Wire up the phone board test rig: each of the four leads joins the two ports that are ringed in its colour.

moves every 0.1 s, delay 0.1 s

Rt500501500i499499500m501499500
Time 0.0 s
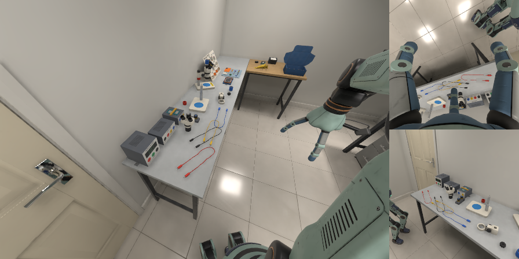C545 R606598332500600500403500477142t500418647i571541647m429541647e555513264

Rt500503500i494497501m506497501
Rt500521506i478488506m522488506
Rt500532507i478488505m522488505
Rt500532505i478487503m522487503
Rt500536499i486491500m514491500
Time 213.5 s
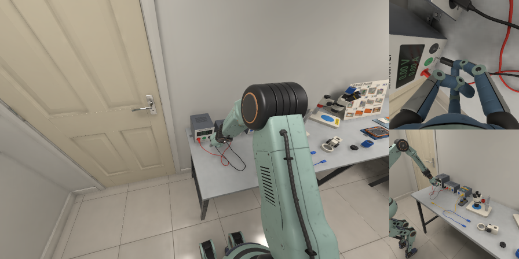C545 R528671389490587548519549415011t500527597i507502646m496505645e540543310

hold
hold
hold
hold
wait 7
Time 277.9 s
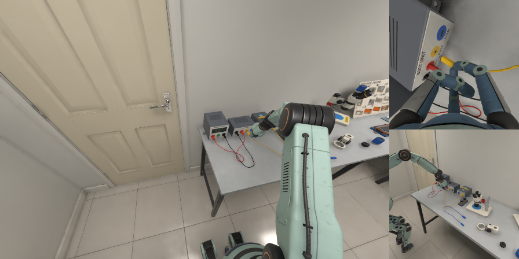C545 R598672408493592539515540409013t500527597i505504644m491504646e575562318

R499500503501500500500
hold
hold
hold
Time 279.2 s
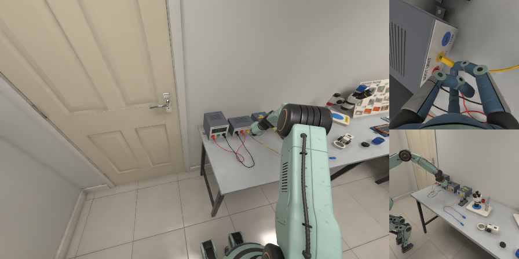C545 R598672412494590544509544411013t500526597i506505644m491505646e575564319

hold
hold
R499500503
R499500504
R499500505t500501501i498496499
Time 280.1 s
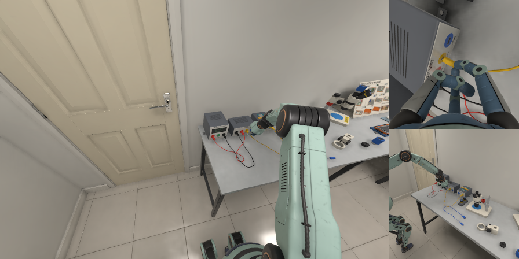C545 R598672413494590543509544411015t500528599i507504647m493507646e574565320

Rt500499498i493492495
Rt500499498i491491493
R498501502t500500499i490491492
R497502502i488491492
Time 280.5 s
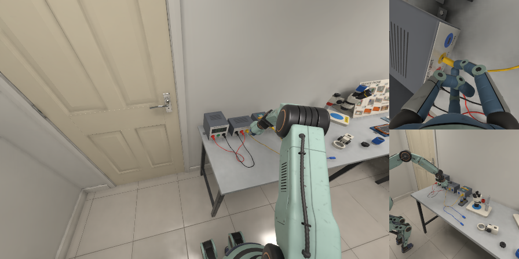C545 R598672413494590543509544411013t500527598i507503646m492506646e574565320

Ri487493491
Rt500500501i487493491
Rt500500502i488495492
hold
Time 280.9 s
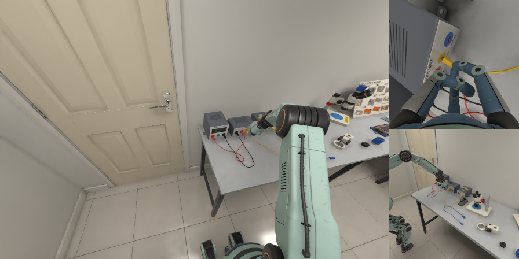C545 R597672413494590543509544411013t500528599i504501644m490507647e574565320

Rt500501502i500501500m507495497
Rm511493495
Rt500500498i499501499
Ri496500498
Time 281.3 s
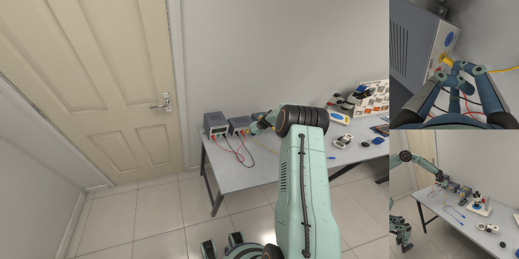C545 R597672413494590543509544411014t500528602i506503645m491507647e574565320

Ri493499497
Ri490499495
Ri487498494
hold
hold
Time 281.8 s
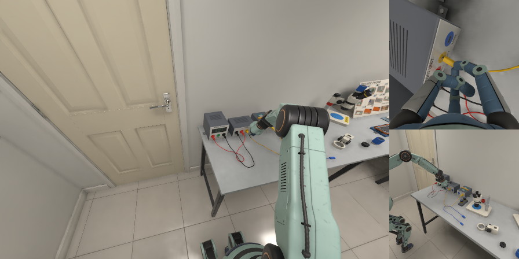C545 R597672413494590543509544411014t500528599i506504645m492507647e574565320

Rt500500502i497498499
Rt500500503i496497498
Rt500500502i495496497
Rt500500498i492495495
Ri490494493
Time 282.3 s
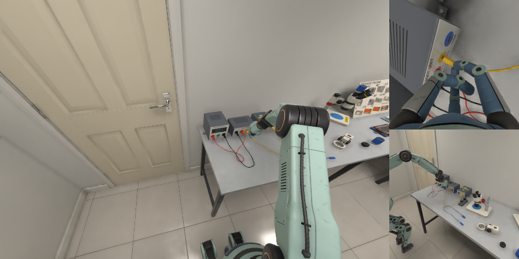C545 R597672413494590543509544411013t500528602i506503645m493506647e574565320

R500499503i489494492
R500498504
R499498506
R498499507
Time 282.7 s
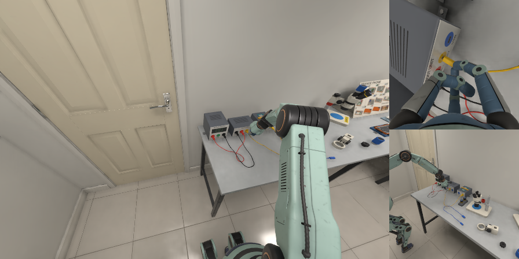C545 R597672413494590543509544410013t500528599i506503645m492506647e574565320

R498500508
R498500509
R498500508
R498500509t500500503i490493494
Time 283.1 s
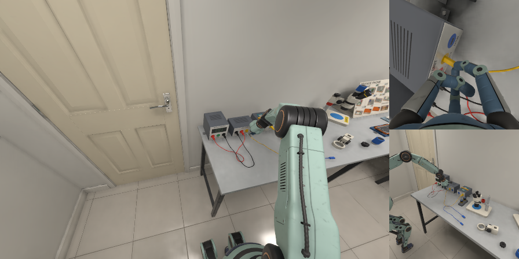C545 R597671415494590543509543410015t500528599i506505645m492508647e574566321

R498501509t500499500i490492493
Ri492493495
R498502507t500500498
hold
R498502506t500500499
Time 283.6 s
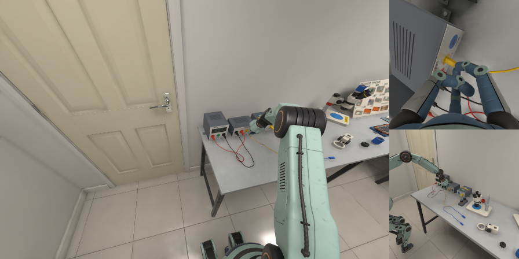C545 R597671416494590543509543410017t500527599i506507645m492511648e574566321

R499503503m505493497
R500504499t500500501i495495497
R500504496
R501504494i495498498m505496498
Ri494501498m504498498
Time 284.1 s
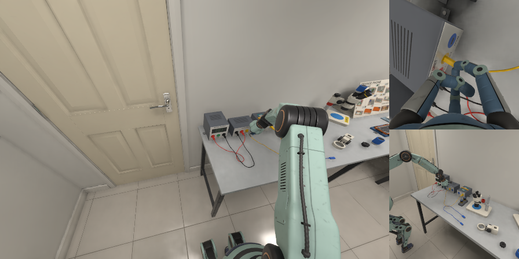C545 R597671414494590543509544411014t500527599i506504645m493507647e574565320

Rt500499499i495500498m504497498
hold
Rt500499499
Rt500500499
hold
R500500500i505504502m496502500
Rt500501501
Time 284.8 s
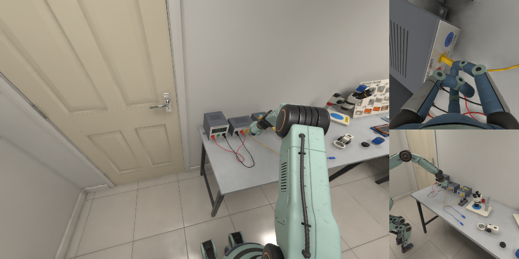C545 R597672413494590544509544411011t500526598i505501644m493504647e574565320

Ri505504502
Rt500501502i504503501m497501500
Rt500500501
Rt500499499
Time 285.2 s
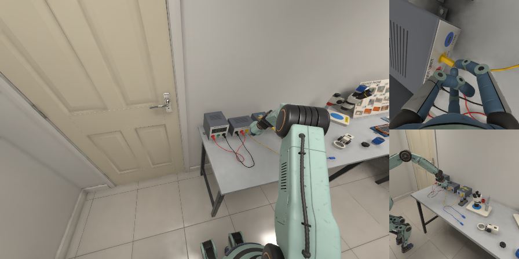C545 R597672413494590544509544411018t500528599i510505646m489506647e574565320

Rt500499499
Rt500499499
Rt500500499
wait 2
R501487497t500500501
R501472494
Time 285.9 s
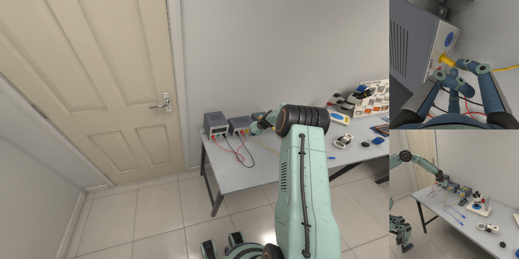C545 R597672413494590544509544411020t500527597i512507646m488507647e574565320

R502458490t500501502
R502448488t500501502
R501444487
R498447486499498500500t500499499
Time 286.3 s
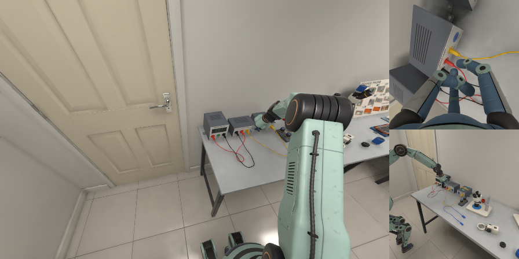C545 R598652409494590544509544411021t500528600i512507646m488507647e573552313

R483458481499491500500t500499499
R466473476500484500500
R456483474500479500500t500500498
R452488473499477500500t500500499
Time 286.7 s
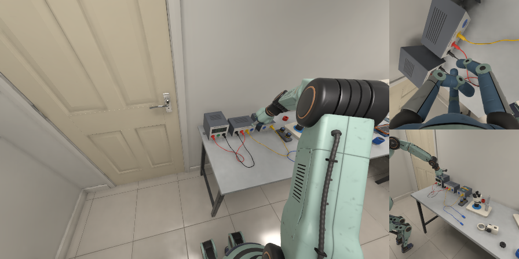C545 R591637401489590543520544413020t500527599i512507646m488507647e568539303

R451490472499477500500
R450490472499477500500t500500501
R450490472499477500500t500500501
R450491473499477500500t500501502
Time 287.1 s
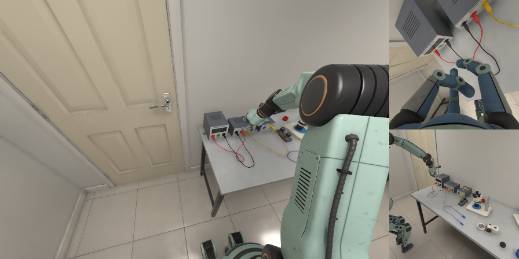C545 R567631387475590536552543426020t500527598i512507646m488507647e560530295

R450491473499477500500
R451490473500477500500t500500498
R450490473500476500500t500499499
R453491474499478500500
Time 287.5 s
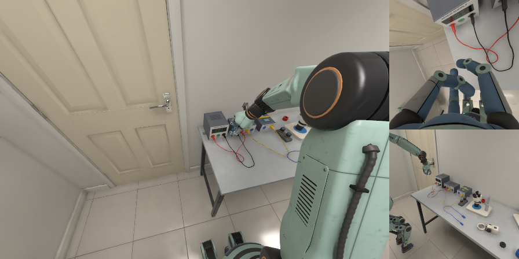C545 R545627375466590525574543448021t500528598i512507646m488507647e553524287

R460492478499481500500t500499499
R470494484500486500500t500500499
R484497492500492501500
R495499497t500501501
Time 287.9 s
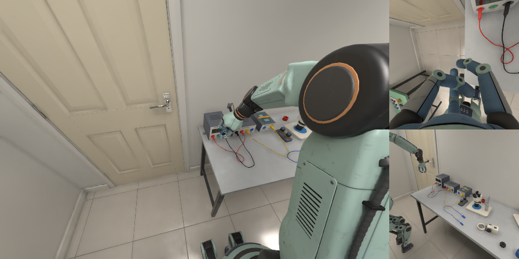C545 R531624367462591517584542466020t500527597i512507646m488507647e548520282

Rt500501502
hold
hold
Rt500499499 B500499500
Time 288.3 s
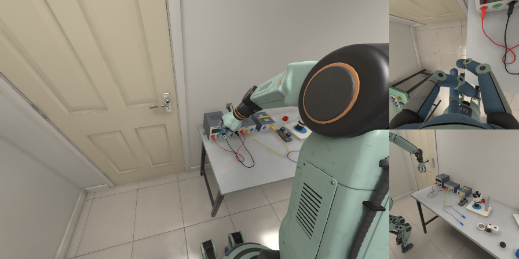C545 R529623366460591515585542468021t500528599i512507646m488507647e548520282

Rt500499499 B500497500
B500496500
Rt500500499 B500494500
B500492500
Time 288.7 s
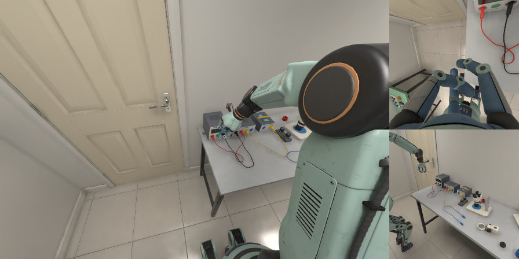C545 R529623366460591515585542468020t500527598i512507646m488507647e548520282

Rt500501500 B501490500
Rt500500501 B501488500
Rt500500502 B501486500
Rt500500502 B500485500
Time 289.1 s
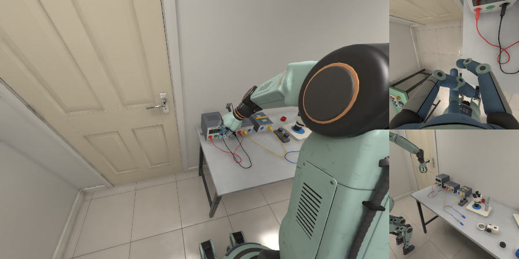C545 R529623366460591515585542468020t500527598i512507646m488507647e547520282

Rt500500501 B500483500
Rt500499498 B501481500
Rt500499499 B501480500
Rt500499498 B501479500
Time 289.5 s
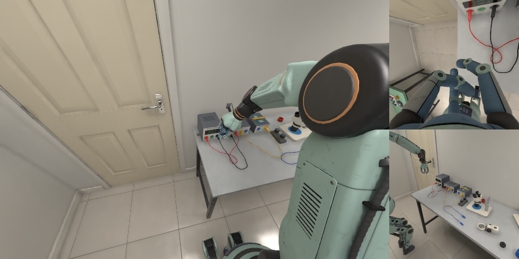C545 R529623366460591515585542468020t500527599i512507646m488507647e547520282

Rt500500499 B501477500
B501475500
Rt500501500 B501473500
Rt500501501 B501472500
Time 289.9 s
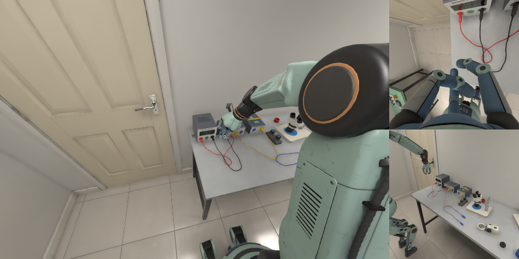C545 R529623366460591515585542468020t500527597i512507646m488507647e547520282

Rt500501502 B501471500
B501470500
B501469500
Rt500499499 B501468499
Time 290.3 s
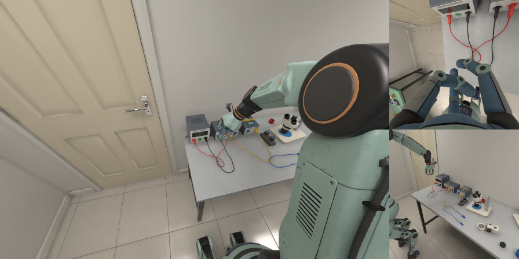C545 R529623366460591515585542468021t500528599i512507646m488507647e548520282

Rt500499499 B501466499
B501465500
Rt500500499 B501464500
B501463500
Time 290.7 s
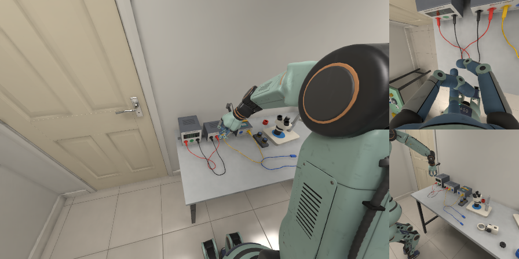C545 R529623366460591515585542468020t500527598i512507646m488507647e546520282

Rt500501500 B501463500
Rt500500501 B502463500
Rt500500502 B502461500
Rt500500502 B501461500
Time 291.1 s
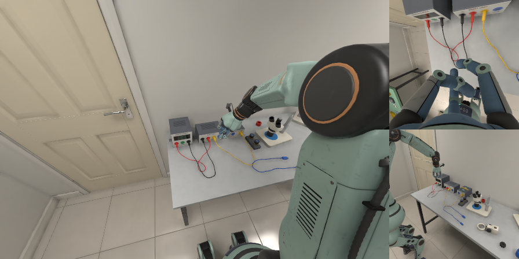C545 R529623366460591515585542468020t500527598i512507646m488507647e546520282

Rt500500501 B501460500
Rt500499498 B501460500
Rt500499499 B502459500
Rt500499498 B502458500
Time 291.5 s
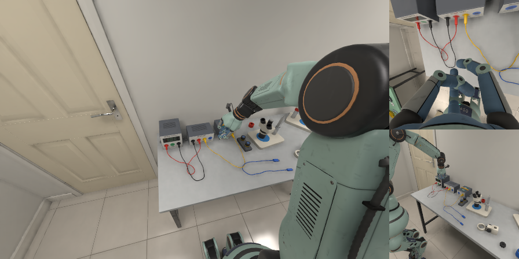C545 R529623366460591515585542468020t500527599i512507646m488507647e546520282

Rt500500499 B501459500
B501460500
Rt500501500 B501459499
Rt500501501 B502459499
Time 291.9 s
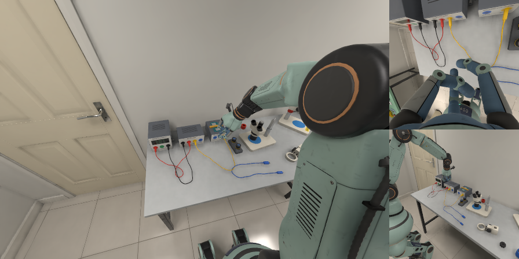C545 R529623366460591515585542468020t500527597i512507646m488507647e548520282

Rt500501502 B502460500
Rt500500502 B502459500
Rt500500501 B501460500
Rt500499499 B501461500
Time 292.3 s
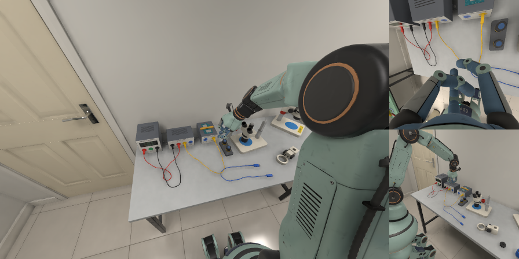C545 R529623366460591515585542468020t500527600i512507646m488507647e546520281

B501461500
B501462500
Rt500500499 B501462500
B502463500
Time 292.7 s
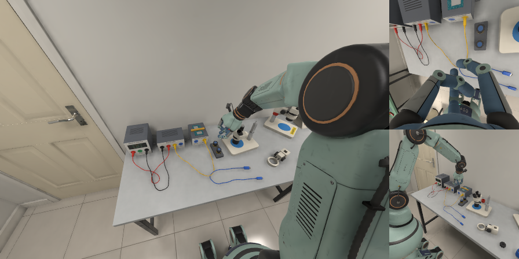C545 R529623366460591515585542468020t500527598i512507646m488507647e546520282

B502463500
Rt500500501 B501464500
B501466500
Rt500501502 B501467500
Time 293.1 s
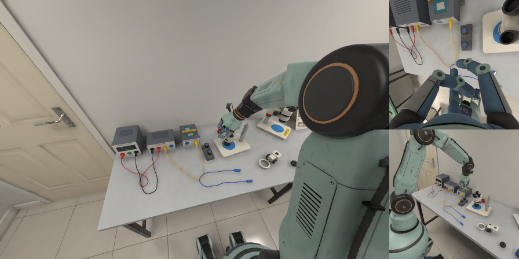C545 R529623366460591515585543468020t500527598i512507646m488507647e546520281

B501468500
Rt500500498 B501470500
Rt500499499 B501471499
B501471499
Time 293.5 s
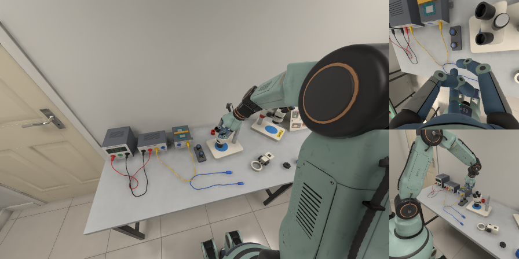C545 R529623366460590515585543468021t500528599i512507646m488507647e548520282

Rt500499499 B501473500
Rt500500499 B501475500
Rt500501500 B501476500
B501477500
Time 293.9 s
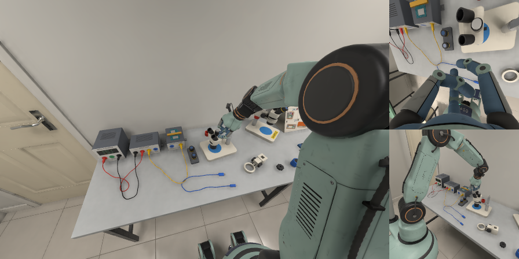C545 R529623366460591515585543468020t500527597i512507646m488507647e547520282

Rt500501502 B501478500
Rt500500502 B501481500
Rt500500501 B500483500
Rt500499499 B500484500
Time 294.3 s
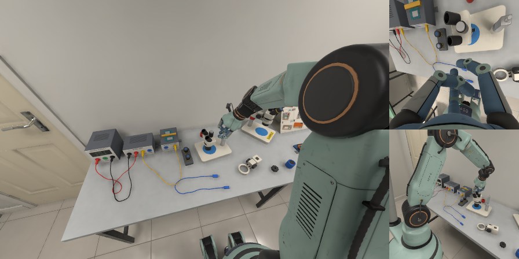C545 R529623366460590515585543468021t500528600i512507646m488507647e547520282

Rt500499499 B501485500
Rt500499499 B501487500
Rt500500499 B500489500
B500491500
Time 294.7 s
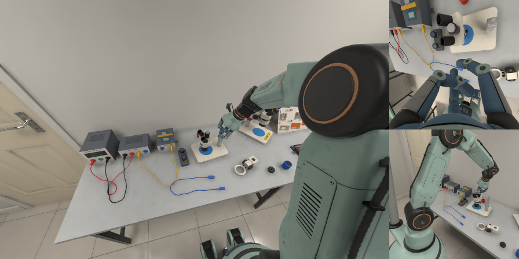C545 R529624366460591515585543468020t500527598i512507646m488507647e547520282

B500493500
Rt500500501 B500495500
B500497500
Rt500501502
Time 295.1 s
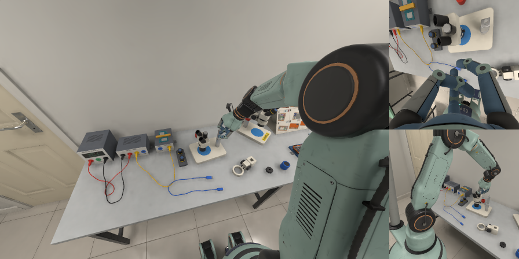C545 R529623366460591515585543468020t500527598i512507646m488507647e548520282

hold
Rt500500498
Rt500499499
hold
Rt500499499
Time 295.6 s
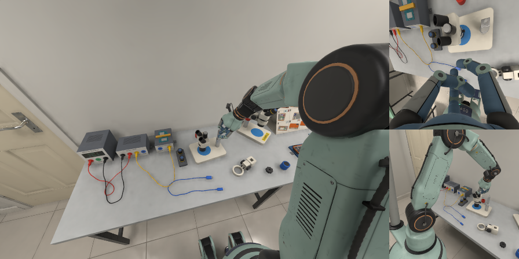C545 R529623366460591515585542468021t500528598i512507646m488507647e548520282

Rt500500499
Rt500501500
hold
Rt500501501
Rt500500502
R500503490500499500500t500500501
R500507477500498500500t500499499
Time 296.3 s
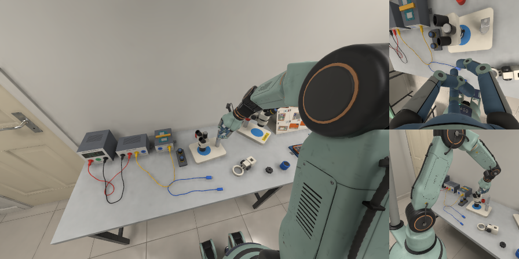C545 R529624366460591515585542468021t500528599i512507646m488507647e548520282

R499509472500488500500t500499499
R498510476500474500500t500499499
R498511481500466500500t500500499
R498511483500464500500
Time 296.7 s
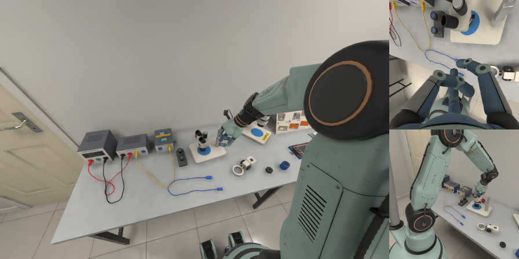C545 R529628355458591505590543491020t500527598i512507646m488507647e548519280

R496511483500464500500
R495511483500465500500t500500501
R494512484499465500500t500500502
R494513485499465500500t500501502
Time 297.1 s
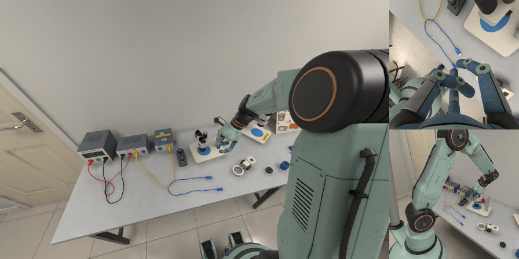C545 R527632346461591483582542539020t500527598i512507646m488507647e548523286

R494513485500464500500
R494513485500464500500t500500498
R493514486500465500500t500499499
R492515486500465500500
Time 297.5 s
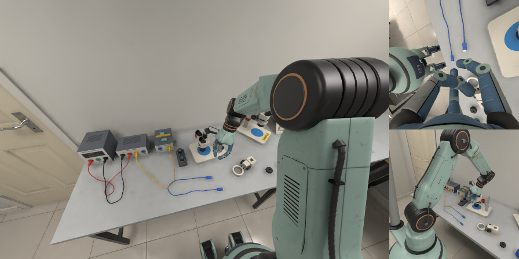C545 R525638340474591467555542572021t500528599i512507646m488507647e544527292

R491516486500465500500t500499499
R491516487500465500500t500500499
R491516488500465500500t500501500
R491516489500465500500
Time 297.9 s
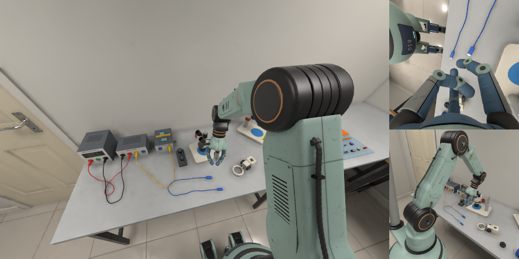C545 R522644334494590458511543590020t500527597i512507646m488507647e538530295

R491517489500465500500t500500502
R490518491501465500500t500500502
R490518492501465500500t500500501
R490519493500465500500t500500498
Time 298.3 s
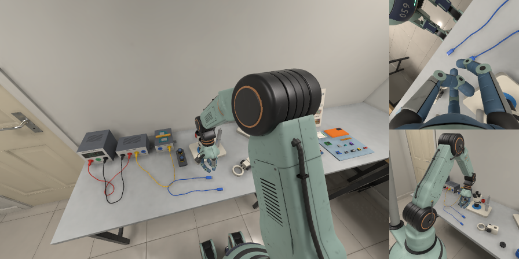C545 R519652330517591461463542583020t500527599i512507646m488507647e530532296

R490519494500465500500t500499499
R490519496501465500500t500499499
R490519498501465500500t500500499
R490519499500465500500t500500499
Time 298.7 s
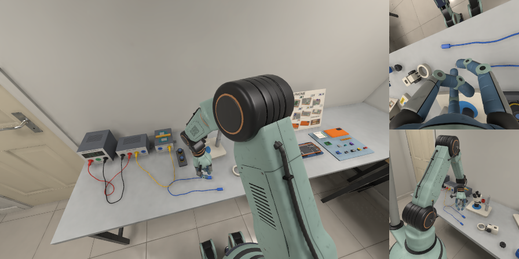C545 R514661327536591478423542548020t500527598i512507646m488507647e522535296

R490520502500465500500
R492521505500466500500t500500501
R493523510501475500500t500501502
R495525514501487501500t500501502
